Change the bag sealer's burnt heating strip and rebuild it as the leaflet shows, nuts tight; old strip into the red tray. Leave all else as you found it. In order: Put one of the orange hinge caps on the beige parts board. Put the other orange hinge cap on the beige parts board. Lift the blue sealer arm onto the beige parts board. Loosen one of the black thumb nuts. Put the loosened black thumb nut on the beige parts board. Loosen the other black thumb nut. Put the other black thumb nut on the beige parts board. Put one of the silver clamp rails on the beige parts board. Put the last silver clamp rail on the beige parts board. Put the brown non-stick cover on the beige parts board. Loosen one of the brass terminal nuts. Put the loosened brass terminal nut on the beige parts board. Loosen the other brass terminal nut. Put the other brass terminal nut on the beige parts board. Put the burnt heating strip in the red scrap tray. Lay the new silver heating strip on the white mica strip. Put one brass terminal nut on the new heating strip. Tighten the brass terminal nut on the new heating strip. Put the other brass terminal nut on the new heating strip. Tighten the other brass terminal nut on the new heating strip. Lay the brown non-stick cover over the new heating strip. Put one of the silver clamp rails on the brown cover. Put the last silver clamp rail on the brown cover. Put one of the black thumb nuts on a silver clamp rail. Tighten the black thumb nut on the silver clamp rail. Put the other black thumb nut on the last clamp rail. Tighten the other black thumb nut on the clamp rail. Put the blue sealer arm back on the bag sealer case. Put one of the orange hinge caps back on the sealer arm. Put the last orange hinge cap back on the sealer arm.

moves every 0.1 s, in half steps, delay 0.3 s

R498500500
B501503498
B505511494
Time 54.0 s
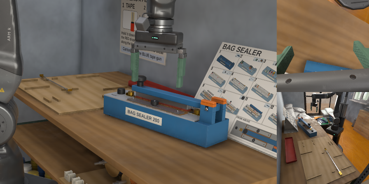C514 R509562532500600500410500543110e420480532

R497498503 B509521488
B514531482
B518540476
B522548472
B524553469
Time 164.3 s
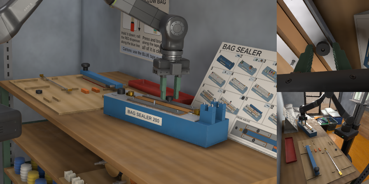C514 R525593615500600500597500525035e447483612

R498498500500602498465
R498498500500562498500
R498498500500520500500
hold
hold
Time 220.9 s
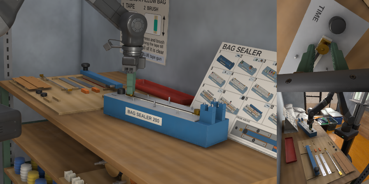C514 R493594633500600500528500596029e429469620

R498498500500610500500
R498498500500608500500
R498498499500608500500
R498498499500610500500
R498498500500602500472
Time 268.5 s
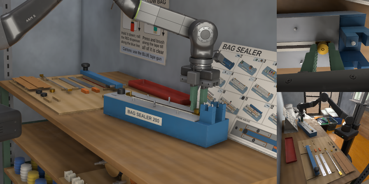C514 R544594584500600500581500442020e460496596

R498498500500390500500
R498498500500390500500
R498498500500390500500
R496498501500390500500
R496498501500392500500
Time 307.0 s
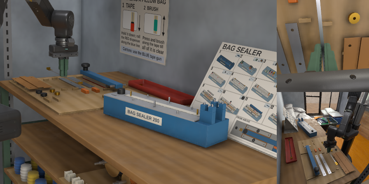C514 R423599717500600501417500444005e389476662

R570478419500496500500
R570480419500496498500
R568482419500496498500
R568482419500496500500
R568484419500496500500
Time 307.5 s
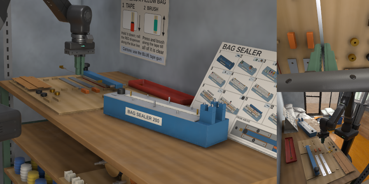C514 R443592695500600500419500441005e398468649

R570484419500496498500
R570486419498494499500
R568486419
R568488419500496500500
R570488419500496500500
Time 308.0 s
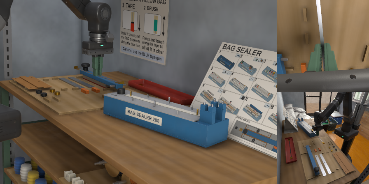C514 R462588673500600500422500437005e407464637

R570490419500496498500
R568490419500496498500
R568492419500496498500
R568494419498496499500
R568494419498496500500
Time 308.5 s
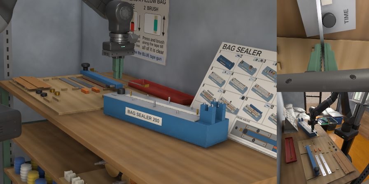C514 R482585650500600501425500434005e417464626

R568496419500496500500
R568498419500496498500
R566500419500496498500
R565506422500496498500
R559512430500496500500
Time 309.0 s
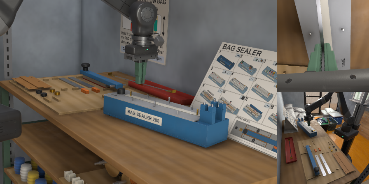C514 R500584630499600500427500431005e429468617

R548518445500496500500
R525522467
R505522488
R500512498
R498504500
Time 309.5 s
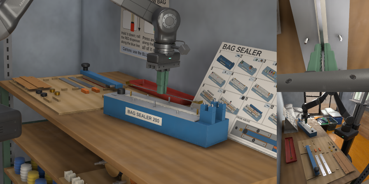C514 R518588609499600501430500428005e441476608

hold
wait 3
R496498501
R494498501
hold
R496498501
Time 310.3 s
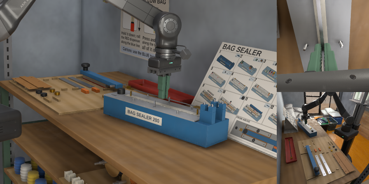C514 R519591608499600500430500428005e443478608

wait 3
R496504501
R496508501500500498500
R496508499
R498508499
R498508500
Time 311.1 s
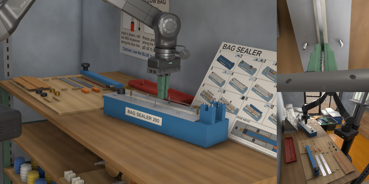C514 R518591609500600500430500428005e443478608

R498508500
R498508500
R498508499
R496508499
R496506501
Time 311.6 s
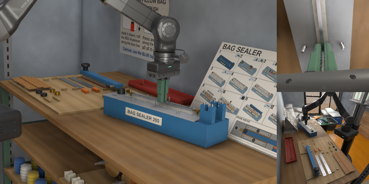C514 R518594609500600500430500428005e444479608

R498502500
hold
hold
R498500499500500500510
R498500499500500500509
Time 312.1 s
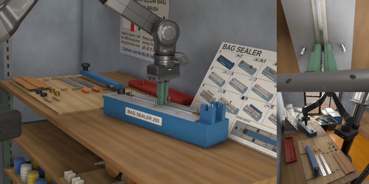C514 R518596609500600500430500428005e445480609

hold
R496500501
R496498501
R489484505500502500500
R481470513500506500500
R461466532500514500500
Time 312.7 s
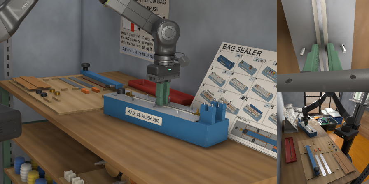C514 R518596609500600500430500428014e445480609

R439472552500522500514
R425480564500528500500
R422488567500530500500
R422492567500530500500
R422494567500528500500
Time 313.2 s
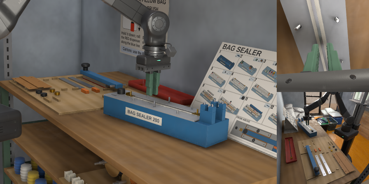C514 R508590618500600500421500438014e438474611

R420496567500528502500
R420498567500530502500
R422500567500530500500
R421500565500530500500
R421502565502530500500
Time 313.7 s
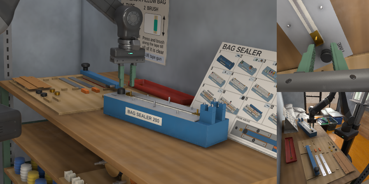C514 R487588636500600500407500463028e424466619

R422502567502528500500
R422504567500528502500
R421504565500530502500
R421506565500530502500
R422506567502530500500
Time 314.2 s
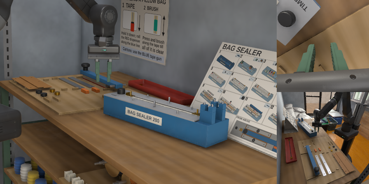C514 R465589656501600500400501491028e411462627

R424508566502530500500
R423508565500528502500
R423510565500528502500
R423510565502530501500
R423510565502530501500
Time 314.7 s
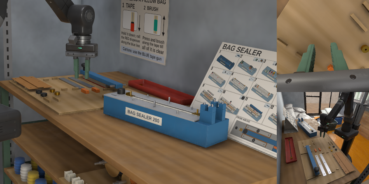C514 R444591674501600499402501520028e400461636

R424512566500528500500
R427518564500528500500
R434520556502526501500
R451520541502520501500
R469520524500512502500
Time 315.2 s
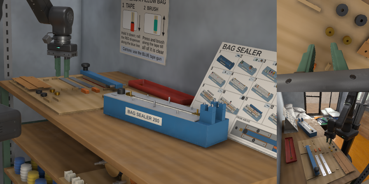C514 R423595693501600499411501546028e390463646

R484512510
hold
R500498498502500500500
R501498498
R501500498
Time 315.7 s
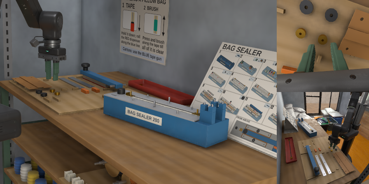C514 R413600702500600499418500557028e384468654

R501514498
R500530498
R500538498
R500538500
R500530498
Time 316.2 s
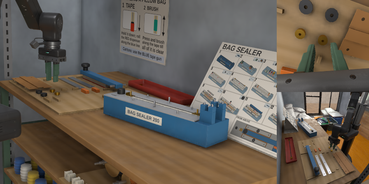C514 R413602702500600500418500557028e385468654

R500520498
R499510496
hold
hold
R500498498500500500472
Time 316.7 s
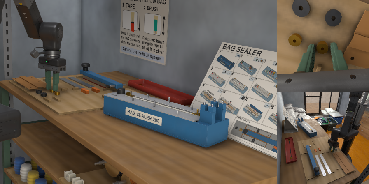C514 R413611702500600500418500557028e386473660

hold
hold
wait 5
R503500495
hold
hold
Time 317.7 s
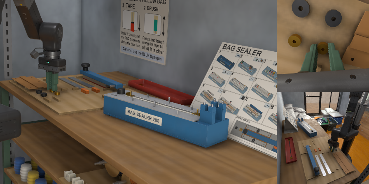C514 R413611702500600500418500557020e386474661

hold
R504482493500498500500
R511464487500494500500
R530452472500480500500
R549448455500468500500
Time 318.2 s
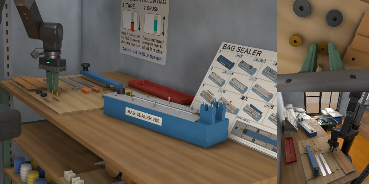C514 R413611701500600500418500557020e387474661

R562452443500460500500
R569460439500456498500
R571466437500454498500
R571468437500452500500
R573472436500452500500
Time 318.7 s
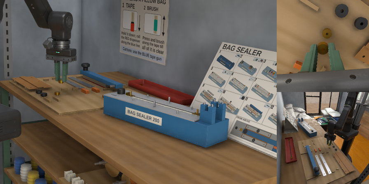C514 R426598691500600500406500533020e390466649

R575476436500452498500
R575476436500452498500
R574478434500452498500
R574482434500452498500
R572482435500450498500
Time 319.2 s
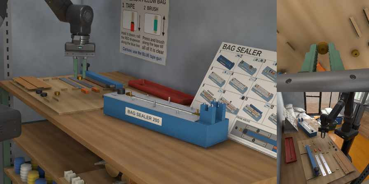C514 R446590674500600501401500488020e399461637

R574484434500450498500
R574486434498450499500
R574488434498450499500
R572490435500450500500
R574494434500452500500
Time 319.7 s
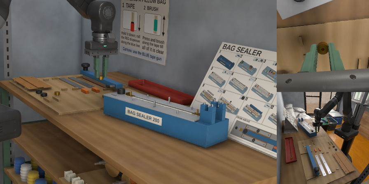C514 R467586655500600500417500444020e408460627

R573496436500452498500
R563504445500458498500
R547512457500466498500
R525518475500480498500
R506518490
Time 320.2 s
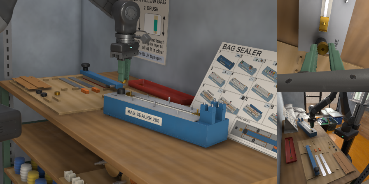C514 R488584638500600500452500412020e420464620

R498512499
R498504500500500500500
hold
hold
hold
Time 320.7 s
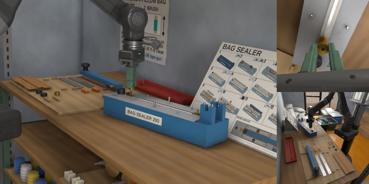C514 R493589633500600500463500407020e426467619

hold
R496496501
hold
R496498501
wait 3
R496502501
R496508501
R498510500
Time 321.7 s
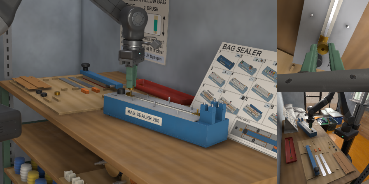C514 R493589633500600500463500407020e426467619

R498508500
R496508499
R496510499
R498510499
R498508500
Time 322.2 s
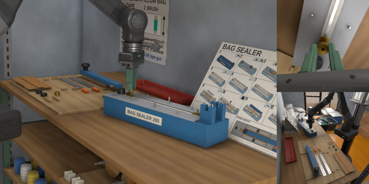C514 R493591634500600500463500407020e427468620

hold
hold
R496500499500548500500
R496500499500596500500
R496500499500610500500
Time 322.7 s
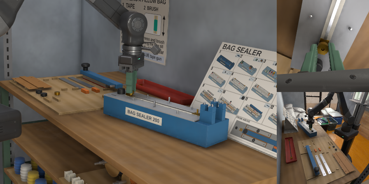C514 R493593633500600500463500407020e428469620

R496500499500612500500
R496500499500614500500
R496500499500614500500
R496500499500612500500
R496500499500612500500
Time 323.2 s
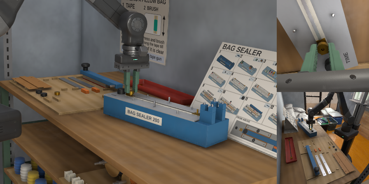C514 R493593633500600500408500461020e428469620

R496500499500612500500
R496500499500612500500
R496500499500612500500
R496500499502612500500
R496500499502612500500
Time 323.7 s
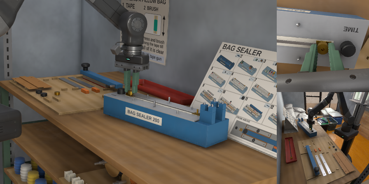C514 R493593633500600500423500564020e428469620

R496500501500612502500
R496500501500614502500
R496500501500614500500
R496500499500612500500
R496500499500612500500
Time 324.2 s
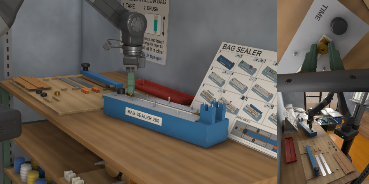C514 R493593633500600500520500598020e428469620

R496500499500612500500
R496500501500612500500
R496500501500612500500
R496500501502612500500
R496500501500612500500
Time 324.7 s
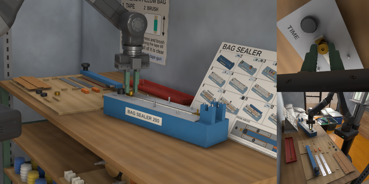C514 R493593633500600500596500528020e428469620

R496500499500604500510
R496500499500564500509
R496500499500522500500
R498500500
R498498500500492500500
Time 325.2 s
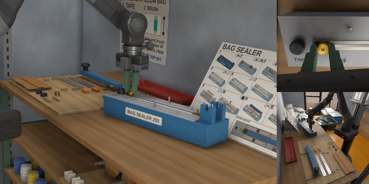C514 R493593633500600500572500430020e429469620

R498498500500452500500
R498498500500412500500
R498498499500394500500
R498498499502390500500
R498498499502390500500
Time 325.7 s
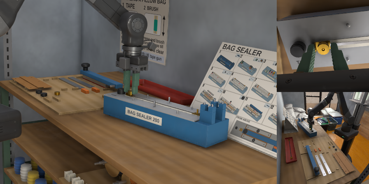C514 R493594634500600500576500435029e429469620

R498498500500390500500
R498498500500390500500
R498498500500392500500
R498498499500392498500
R498498499500390498500
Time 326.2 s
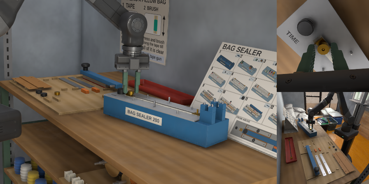C514 R493593633500600500597500522029e429469620

R498498499500390500500
R498498500500390500500
R498500500500390500500
R496500501500390500500
R498498499500392500500
